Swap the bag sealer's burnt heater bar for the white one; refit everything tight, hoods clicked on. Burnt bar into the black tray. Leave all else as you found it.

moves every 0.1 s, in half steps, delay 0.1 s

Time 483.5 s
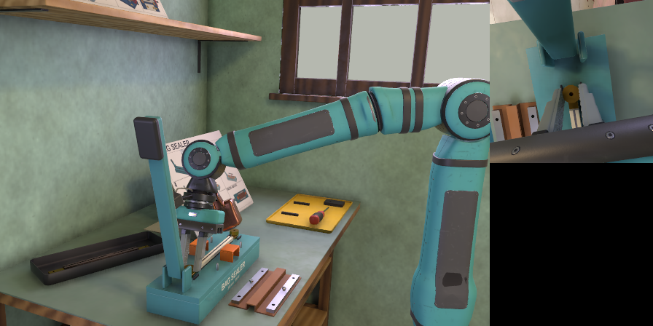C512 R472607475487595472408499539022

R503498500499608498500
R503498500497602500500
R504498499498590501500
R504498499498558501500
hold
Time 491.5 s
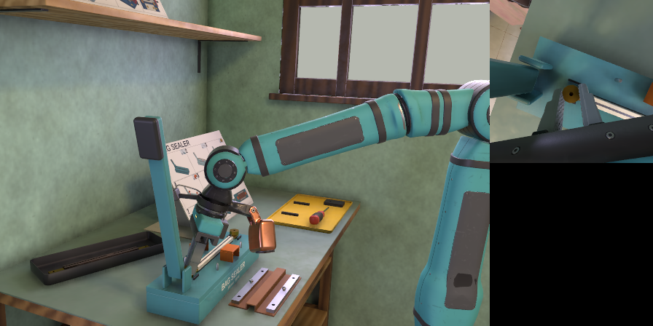C512 R472607475470595494478499598022

R504496499500434500509
R503496500500406500500
R503498500499396498500
R503498500499390498500
R502498499500382500500
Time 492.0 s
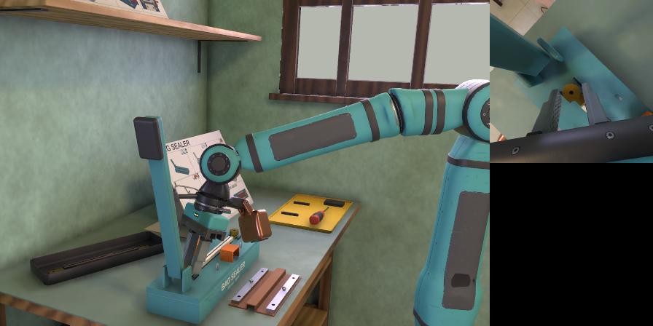C512 R473607475474595483442499582031

R502498499500376500500
R502498499500372500500
R504498499500372500500
R504498499500372500500
R504498499500372500500
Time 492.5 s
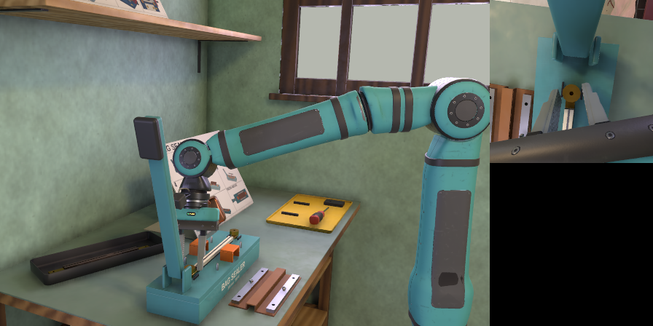C512 R473607475502595470400500494031

R503498500500372500500
R503498500500382500500
R503496500500420500500
hold
R503496500500490500500
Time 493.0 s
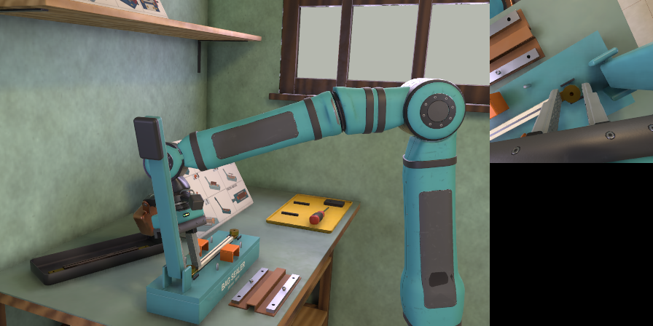C512 R473607475525595483443500418031

hold
R503498500
R503498500500512500469
R503498500500548500500
R503498500500590500500
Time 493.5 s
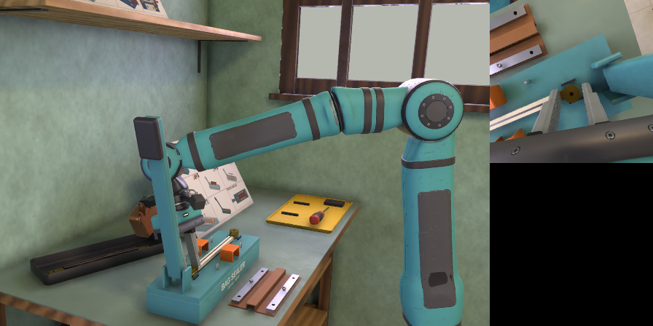C512 R473607475526595484446500416028

R503498500500618500500
R503498500500628500500
R503498500500628500500
R503498500500628500500
R503498500500628500500
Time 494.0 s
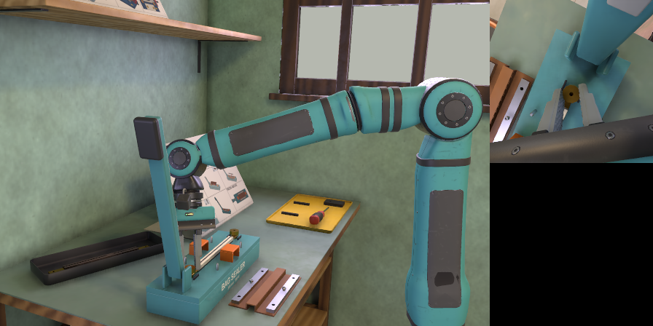C512 R472607475505595470402500481022

R504498502500628500500
R504498502499622498500
R504498502499616498500
R504498502499608498500
R506498501499604498500
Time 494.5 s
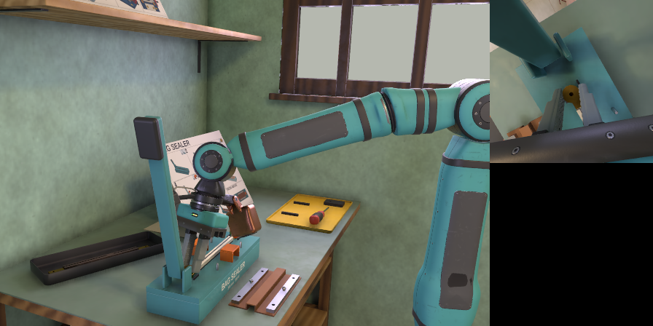C512 R472607475478595478428499569022

R506498501499590498500
R504498499497558500500
hold
hold
hold
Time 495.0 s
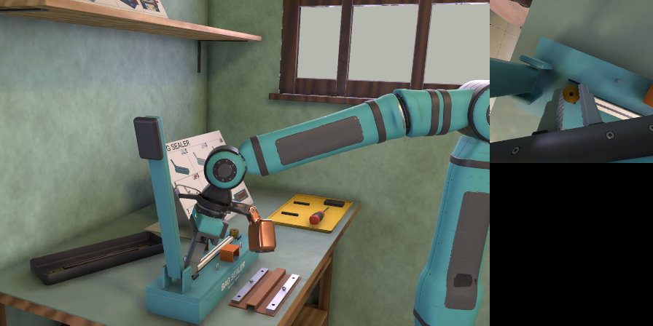C512 R472607475470595494477499597022

R506498501500468500510
R506498501500434500509
R506496501500406500500
R502496499499396498500
R502498499500390497500
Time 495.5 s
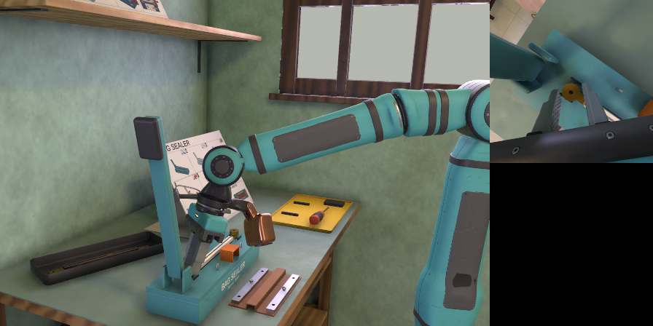C512 R473607475472595487456499590031

R500498497500382500500
R502498499500376500500
R502498499500372500500
R503498500500372500500
R503498500500372500500
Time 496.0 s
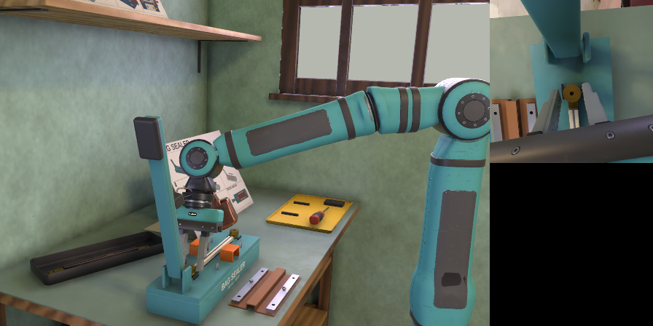C512 R473607475496595470401500513031

R504496499500372500500
R503498500500372500500
R503498500499382498500
R503498500499420498500
hold
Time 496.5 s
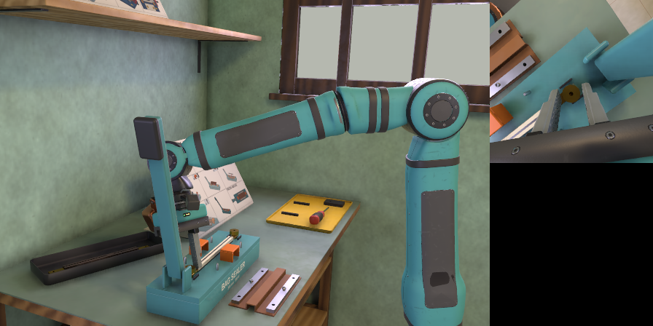C512 R473607475523595480433500426031

R506496501500490500500
hold
hold
R502498499501544502469
R502498499501588502500
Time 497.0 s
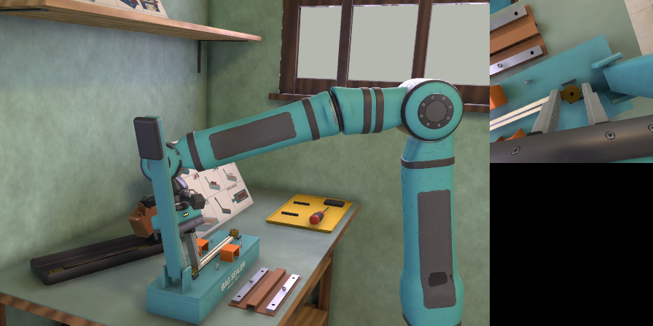C512 R473607475527595484447500415031

R503498500500622503500
R501498502500628500500
R501498502500630500500
R503498500500628500500
R504498502500628500500
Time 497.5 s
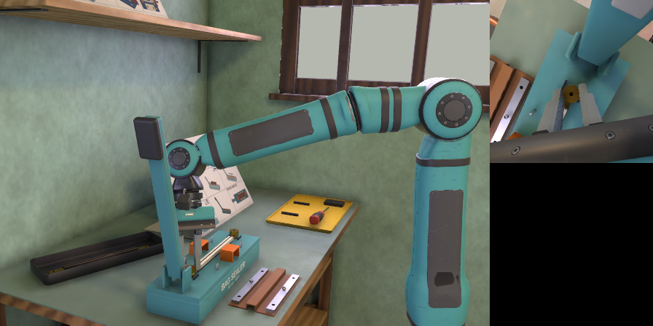C512 R472607475506595470402500479022

R504498502500626500500
R504498502499622498500
R504498502499616498500
R504496502497610500500
R504496502497604500500
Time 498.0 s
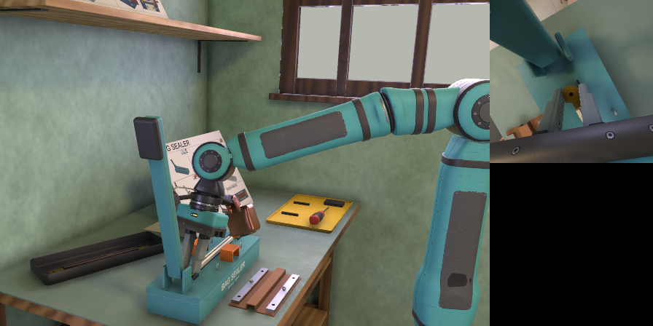C512 R472607475481595477421499561022

R506496501497592500500
R506496501499562498500
hold
hold
hold
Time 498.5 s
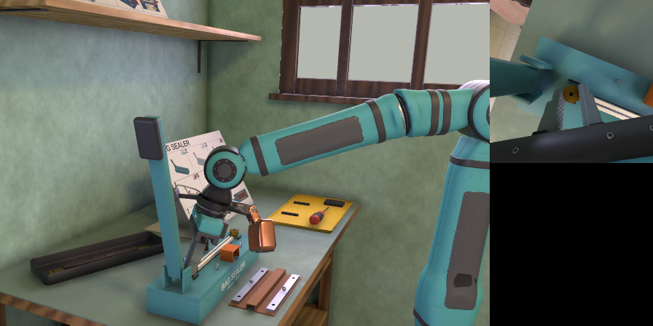C512 R472607475470595494477499597022

R506496501500496500510
R506496501500468500509
R504498499500434500500
R502498499500408500500
R500498500500396500500
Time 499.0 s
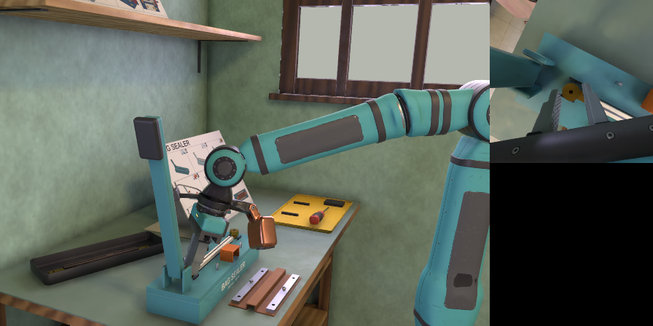C512 R473607475471595489462499592031

R502498499500390500500
R502498499500382500500
R503498500500376500500
R502498499500372500500
R503498500502372499500
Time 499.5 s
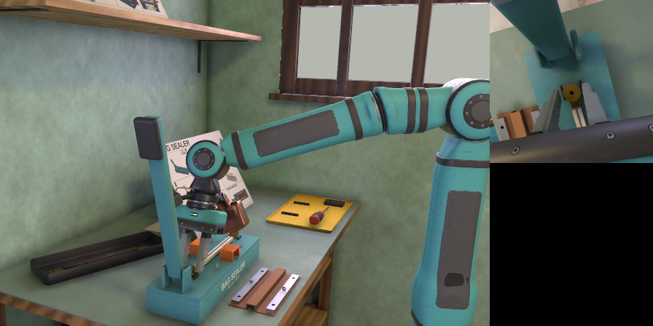C512 R473607475487595472409499541031

R504498499502372499500
R504496499500372500500
R503498500499372498500
R503498500499382498500
R503498500499420498500
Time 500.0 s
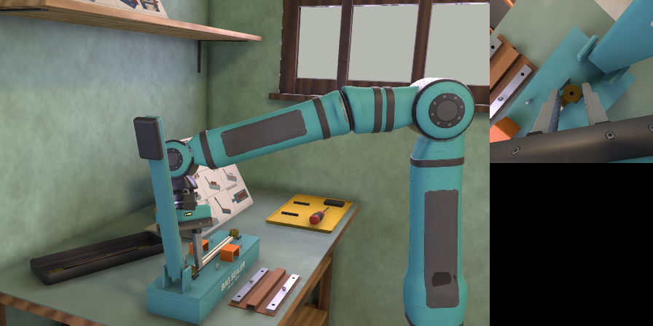C512 R473607475518595476421500439031

R503498500500462500500
hold
hold
R503496500500508500469
R503496500500544500500
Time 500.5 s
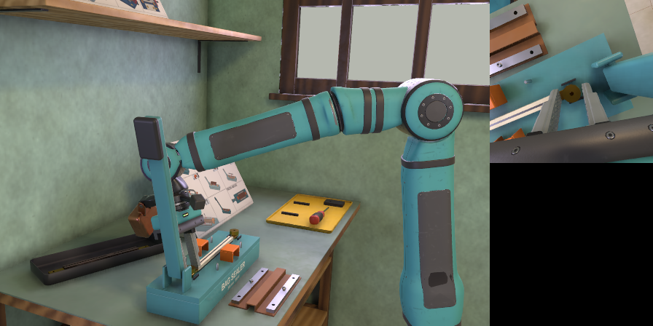C512 R473607475526595484447500415031

R503496500500586500500
R503496500500616500500
R503496500500628500500
R503496500500630500500
R503496500500630500500
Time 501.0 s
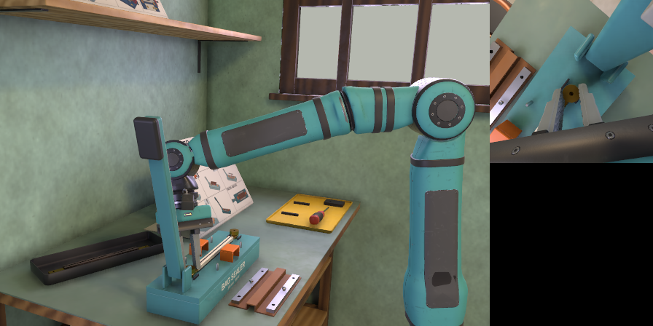C512 R473607475512595472408500460022

R503496500500628500500
R504496502500626500500
R504496502500622500500
R504496502499616498500
R503496500499610498500
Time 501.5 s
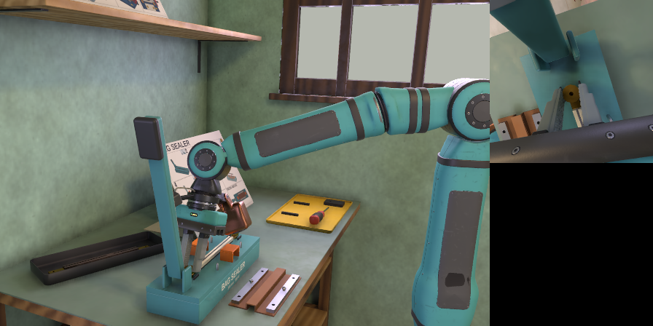C512 R472607475483595475416499554022

R503496500499604498500
R504496499498592501500
R504496499498562501500
hold
hold
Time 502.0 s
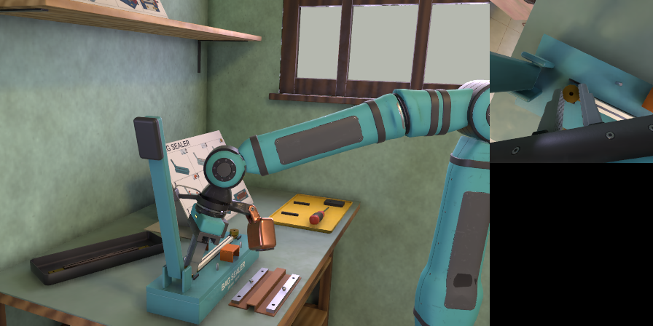C512 R472607475470595492471499596022

hold
R506496501499494498510
R506496501499468498509
R504496499499434498500
R503498500500408500500
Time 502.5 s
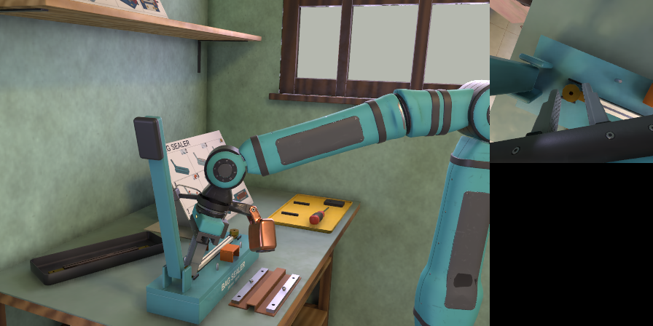C512 R473607475470595492473499596031

R500498500500396500500
R502498499500390500500
R502496499500384500500
R503498500500378500500
R502498499500372500500
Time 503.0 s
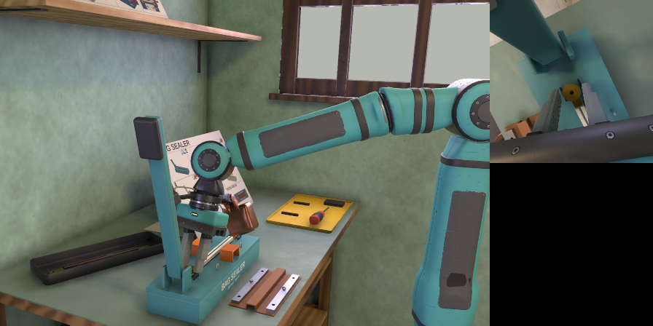C512 R473607475485595474413500550031

R502498499500372500500
R504498499500372500500
R504498499500372500500
R503498500500372497500
R503498500500382497500
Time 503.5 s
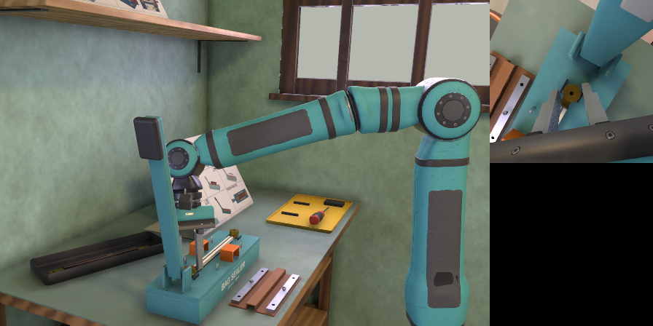C512 R473607475513595473410500456031

R503496500499420498500
R503496500500460500500
hold
R503498500
hold
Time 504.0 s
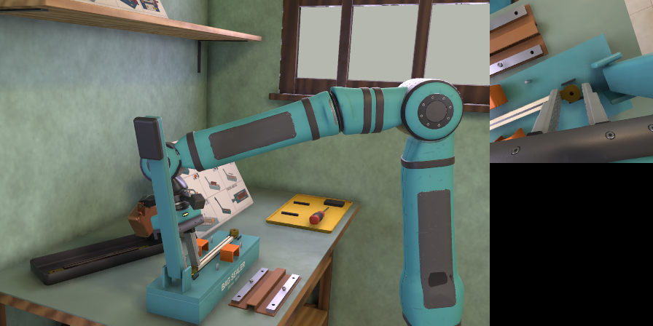C512 R473606475526595484447501415031

hold
R503498500498508501469
R503498500498544501500
R503498500498586501500
R503498500500618500500
R503498500500628500500
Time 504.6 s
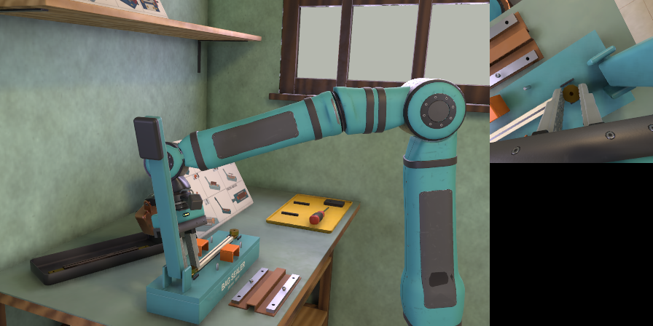C512 R473607475522595478430500429022

R503498500500628500500
R503498500500628500500
R504498502500628500500
R504498502499628498500
R504498502499622498500
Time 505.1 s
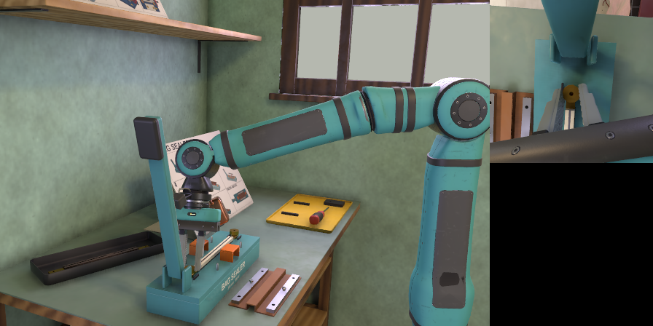C512 R472607475493595470402499519022

R504498502499618498500
R504498502499610498500
R504496502499606498500
R504496499497594500500
R503496500497566500500
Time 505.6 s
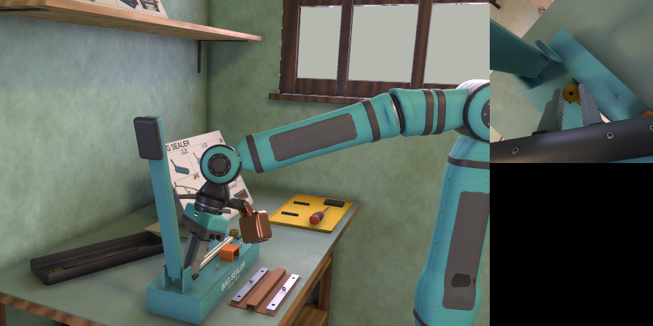C512 R472607475473595486451499587023

hold
R503496500
hold
hold
R503496500500468500510
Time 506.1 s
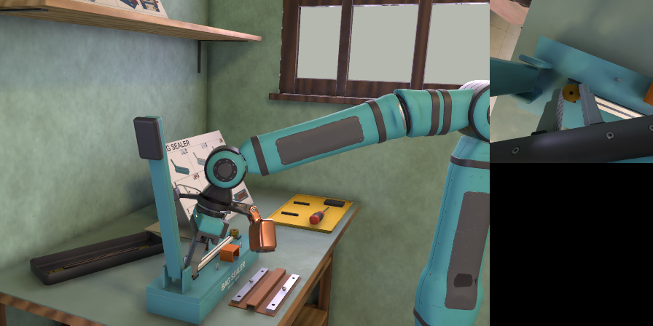C512 R472607475470595493478500597024

R503496500500434500507
R503496500500406500500
R502498499500396500500
R502498499500400500500
R502498499501430502500
